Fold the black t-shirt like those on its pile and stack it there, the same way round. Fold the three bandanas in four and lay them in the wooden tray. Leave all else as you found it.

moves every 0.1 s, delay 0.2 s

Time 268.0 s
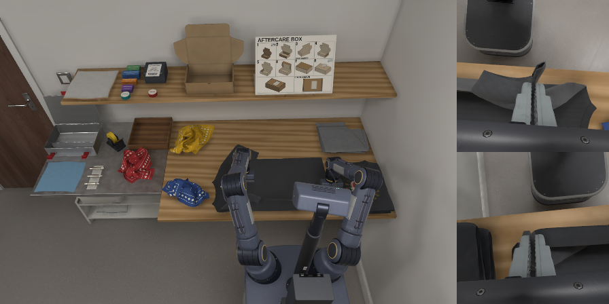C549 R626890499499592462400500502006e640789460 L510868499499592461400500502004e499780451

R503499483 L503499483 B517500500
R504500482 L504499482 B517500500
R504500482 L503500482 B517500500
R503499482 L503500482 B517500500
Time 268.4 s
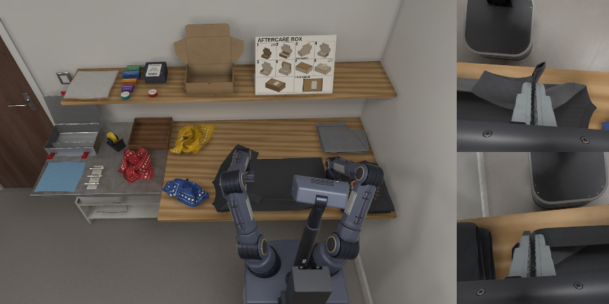C549 R626890499499593462400500502006e641786463 L510868499499592462400500502004e498777453

R503499482 L503499482 B517500500
R503499482 L503499482 B518500500
R503499483 L503499483 B517500500
R503499484 L503499484 B516500500
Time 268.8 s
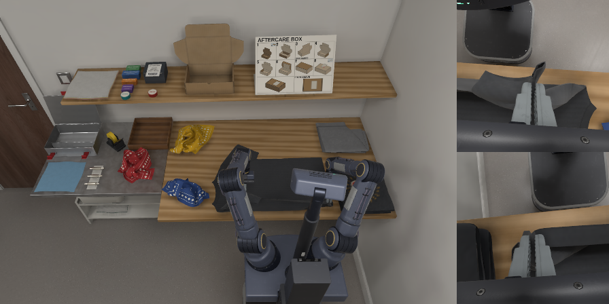C549 R626890499499593462400500502006e642783465 L510868498499592462400500502004e496775454

R504499484 L504499483 B516500501
R504500484 L503499484 B516500501
R503500485 L502500486 B514500500
R503499486 L503499486 B514499500
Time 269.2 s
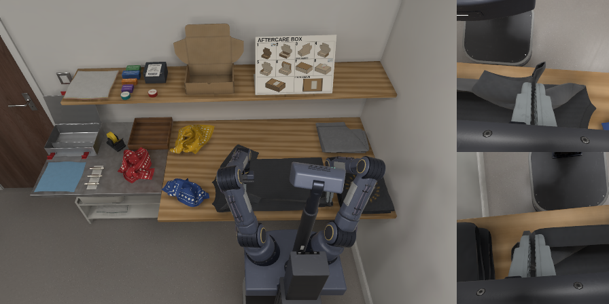C549 R626890499499593462400500502006e643780468 L510868498499592462400500502004e494774455

R503499486 L503499485 B513499500
R503500487 L503499487 B513500500
R502500487 L502500488 B512500500
R501499489 L502500489 B511500500
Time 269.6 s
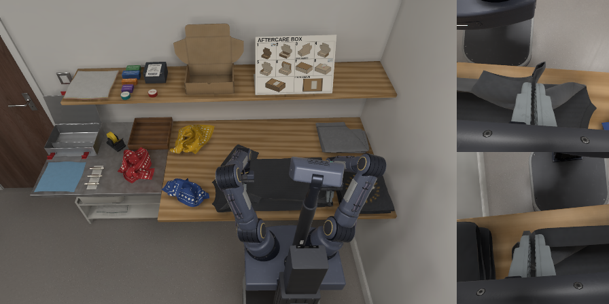C549 R627890499499592462400500502006e644779471 L510868499499592461400500502004e493773456

R502499491 L502499490 B509500500
R502499491 L502499491 B508500500
R501499492 L501499492 B507500500
R501499494 L501499493 B506500500
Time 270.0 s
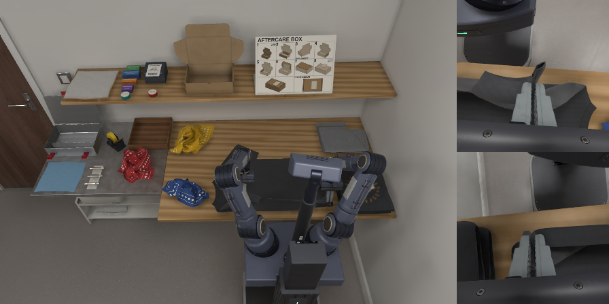C549 R626890499499593462400500502006e644778472 L510868499499592461400500502004e492772457

R501500495 L501500495 B505500500
R501500495 L501500496 B503500500
L501499497 B502500500
R501499498
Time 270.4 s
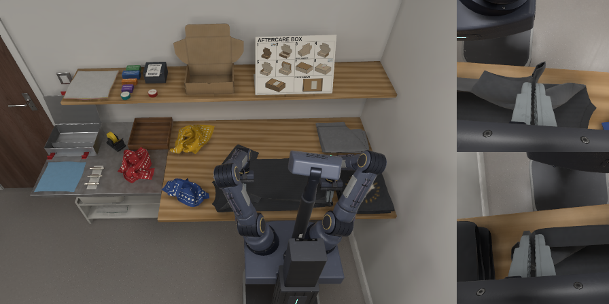C549 R626890499499592462400500502006e644777473 L510868499499592461400500502004e492772458

hold
L500500499
hold
hold
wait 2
